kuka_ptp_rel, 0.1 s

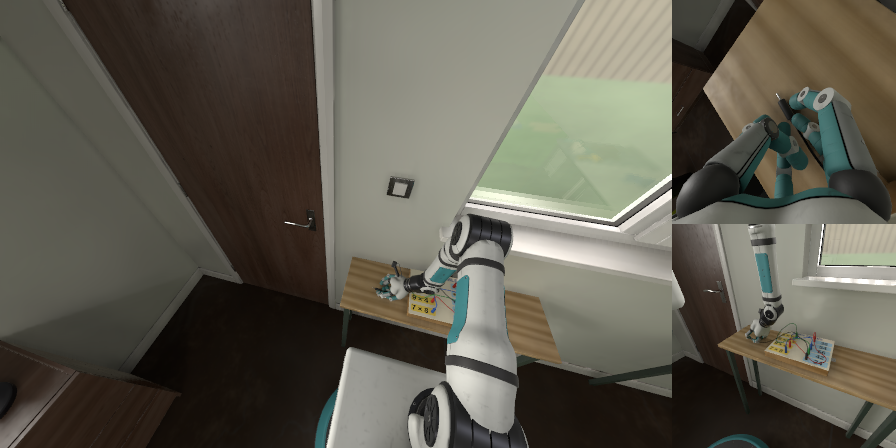R joints 5 71 100 86 40 14, 541 120 32, 13 63 -77, -15 -75 -64, 27, tips 0 28 100, 24 -8 146, 11 15 147, -11 15 147, -23 -8 146. Torso joints 871. Base. Camera 20 207 1016, 65 17 -74, 25 -97 0

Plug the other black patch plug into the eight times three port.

PTP_REL {A1 -0.12, A2 0.49, A3 -0.37, A4 0.26, A5 -0.03, A6 -0.18}
GRIP(27.4)
